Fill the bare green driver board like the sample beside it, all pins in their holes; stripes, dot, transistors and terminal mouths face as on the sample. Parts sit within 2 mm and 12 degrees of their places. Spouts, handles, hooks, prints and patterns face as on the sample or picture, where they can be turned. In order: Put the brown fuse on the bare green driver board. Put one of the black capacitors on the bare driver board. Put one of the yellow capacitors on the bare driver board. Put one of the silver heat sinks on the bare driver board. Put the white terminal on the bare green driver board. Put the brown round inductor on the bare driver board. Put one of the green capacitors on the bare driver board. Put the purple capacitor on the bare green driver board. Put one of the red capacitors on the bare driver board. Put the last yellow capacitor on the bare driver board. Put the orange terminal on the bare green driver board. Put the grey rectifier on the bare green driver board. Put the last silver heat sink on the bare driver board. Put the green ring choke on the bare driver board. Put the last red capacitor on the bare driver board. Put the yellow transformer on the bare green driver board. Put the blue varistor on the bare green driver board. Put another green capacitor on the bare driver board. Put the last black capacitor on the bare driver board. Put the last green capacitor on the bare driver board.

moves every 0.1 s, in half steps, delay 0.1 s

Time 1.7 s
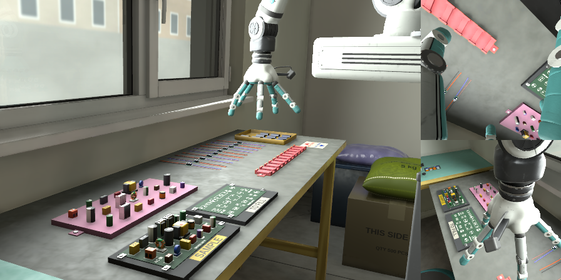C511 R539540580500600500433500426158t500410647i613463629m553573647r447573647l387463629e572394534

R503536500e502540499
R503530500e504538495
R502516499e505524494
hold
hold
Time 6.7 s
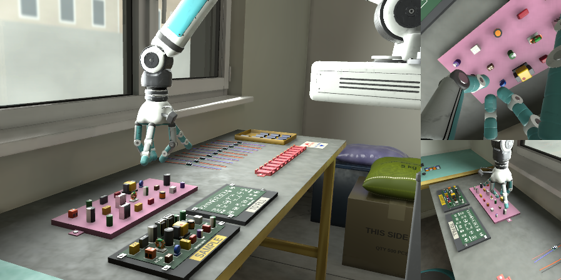C511 R465564524500600500409500542019t500483646i613464629m511514646r489514646l387464629e532425508

R503552500
R503556500
R504550499
R503536500
R503520500
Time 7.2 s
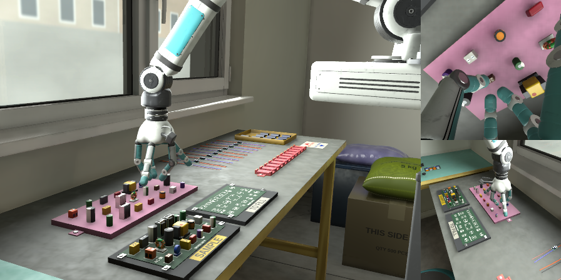C511 R465577524500600500410500543019t500483646i613464629m511514646r489514646l387464629e527434509

R503506500
hold
hold
R503504500
R503512500
R503516500
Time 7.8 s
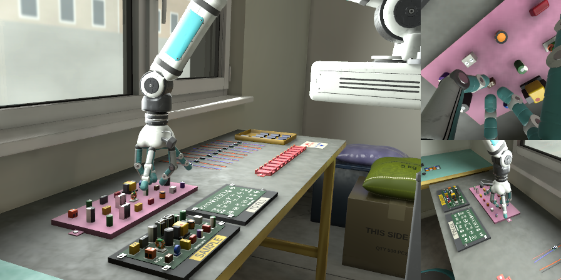C511 R465579524500600500410500543019t500483646i613464629m511514646r489514646l387464629e526436509

R503514500
hold
R503500500
hold
hold
Rt500503500m498498500r502498500
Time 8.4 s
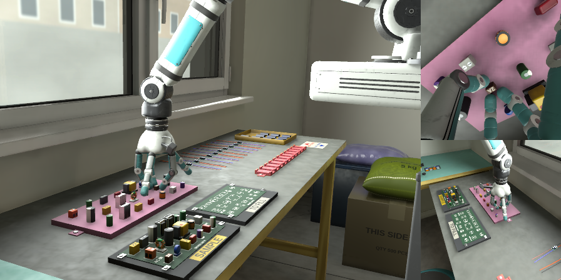C511 R465582525500600500410500543019t500483646i613464629m511514646r489514646l387464629e526438510

Rt500505500m497496500r503496500
Rm497496500r503496500
Rt500505500m497496500r503496500
Rt500505500m497496500r503496500
Rt500501500m499499500r501499500
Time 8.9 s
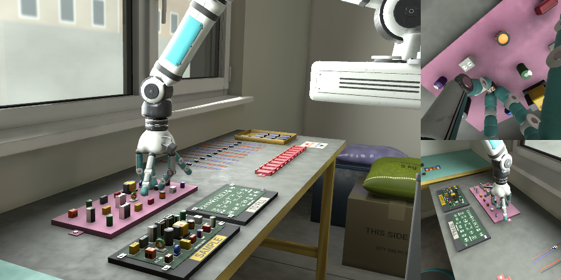C511 R465581525500600500410500543009t500488647i613464629m508510648r492510648l387464629e526438509

Rt500505497i499500501m497496497r503496497l501500501
Rt500510493i496501503m494492493r506492493l504501503
Rt500513491i493502506m493490492r507490492l507502506
Rt500512492
R502492499t500512493i494502505m493491494l506502505
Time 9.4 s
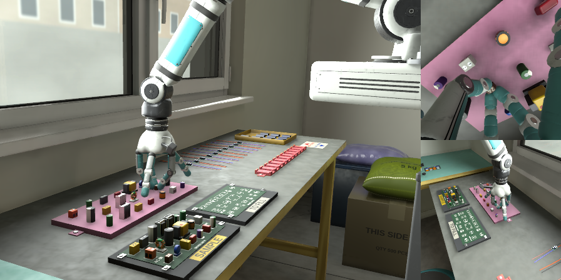C511 R465582525500600500410500543006t500489646i607465634m507509646r493509646l393465634e526438510

R502482499i494502505l506502505
R503468500i494502505l506502505
R503456500i494502504r506491494l506502504
R508454497i498501502m494491494l502501502
R518462487
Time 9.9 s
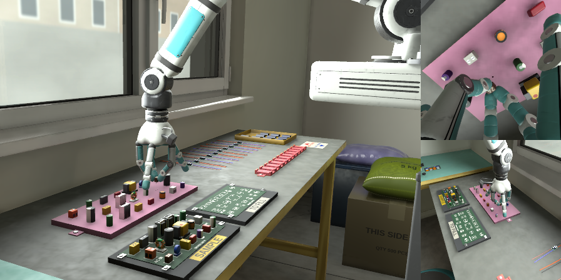C511 R466574524500600500410500543006t500489646i599468641m507509646r493509646l401468641e528431509

R537474469i498501501l502501501
R562488450
R582496435
R593498427i497501502l503501502
R595498423
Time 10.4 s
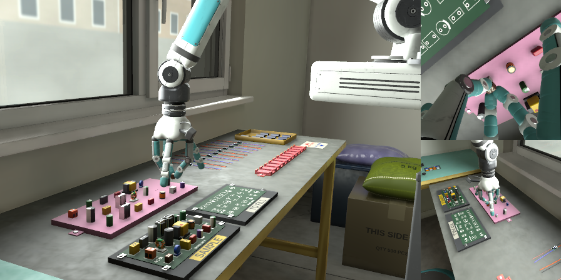C511 R482571511500600500410500543006t500489646i596469642m507509646r493509646l404469642e534420502

R596500422
R596500425
R596498425
R586502432
R570512444
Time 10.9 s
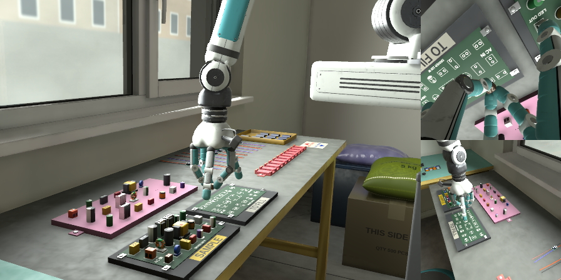C511 R507571491500600500410500543006t500489646i594470643m507509646r493509646l406470643e540412490

R548524464
R525534481
R511536494
R504528499
R501518502
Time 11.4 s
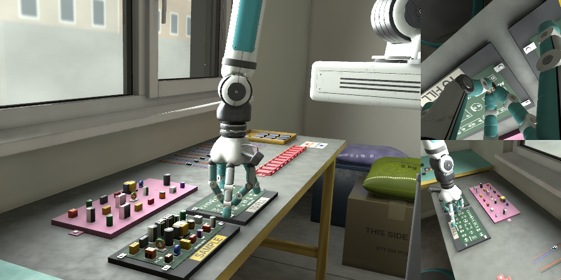C511 R513579485500600500410500543006t500489646i594470643m507509646r493509646l406470643e535417487

hold
hold
hold
R503498498
hold
R503498498
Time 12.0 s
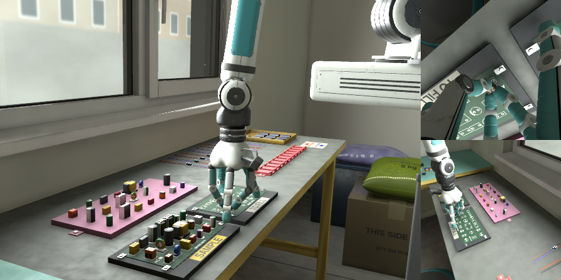C511 R513580485500600500410500543006t500489646i594470643m507509646r493509646l406470643e535418486

R502500499
R502504499
R503508500
R503508500
Rt500513492i501500499r505491494l499500499
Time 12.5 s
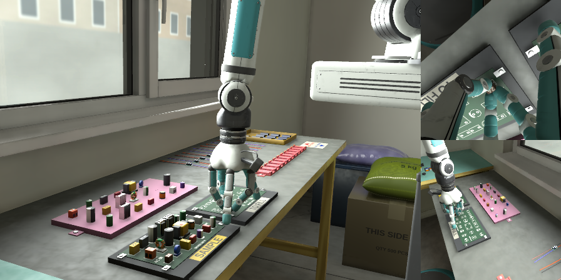C511 R513581485500600500410500543006t500489646i594470643m507509646r493509646l406470643e534419486

R503500500
hold
Ri498500501l502500501
Rt500509495m496493496r504493496
Rt500503499i499500500m499498499r501498499l501500500
Rt500499500i501500499m500501500r500501500l499500499
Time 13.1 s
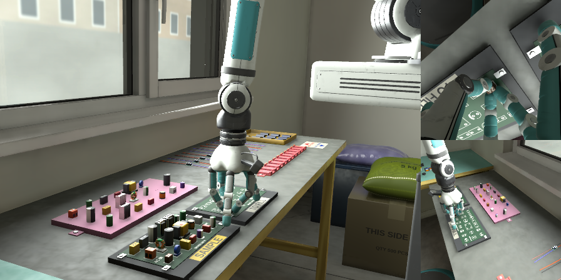C511 R513582485500600500410500543007t500489646i593470644m507509646r493509646l407470644e533419486

Rm500501500r500501500
Rt500499499m500501499r499500499
Ri501500500m501501499r499501499l499500500
Rt500497500m502503500r498503500
Rt500493500i507498496m505506500r496506500l493498496
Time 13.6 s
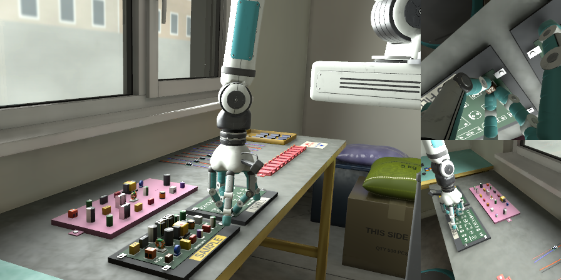C511 R513582485500600500410500543011t500487646i595469642m508511646r492511646l405469642e533419486

Ri512496492m504505501r497505501l488496492
Rt500496500i511496492l489496492
R503496500i509497493l491497493
R503488500
R502476499i507498494l493498494
